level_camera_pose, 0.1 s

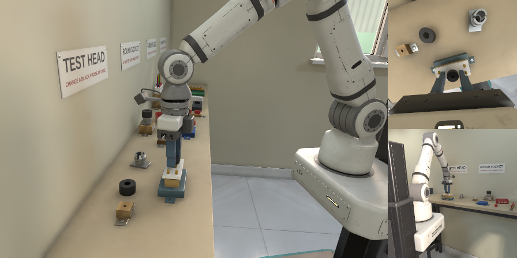R -34 299 588, 1 100 0, 23 -1 97, 34. Base. Camera 378, 2 35 94, 100 -5 0
R491575397501600500523499597034 B500500500

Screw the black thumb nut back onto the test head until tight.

R491575397501600501497499600034
